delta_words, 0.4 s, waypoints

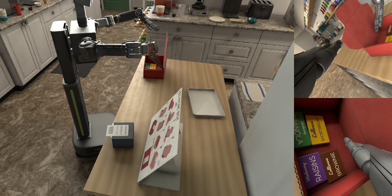R 66 811 1350, -31 94 -16, 82 35 45, 25, tips 47 87 62, 22 121 81, 4 129 85, -14 119 84, -33 102 73. L 51 679 1763, 25 95 -19, -69 31 65, 24, tips 46 -87 62, 22 -120 81, 4 -129 86, -15 -121 82, -33 -104 71. Base. Camera 1757, 2 63 77, 100 -3 0

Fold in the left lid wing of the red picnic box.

R right 38 up 9 away 9 ccw 5 close 1t500500500i500501499m500500500r498503498l500501499 L down 43 away 1 tipaway 2 cw 5 tipleft 3 open 1i500500500m500500500r500500500l500500501 B500500500
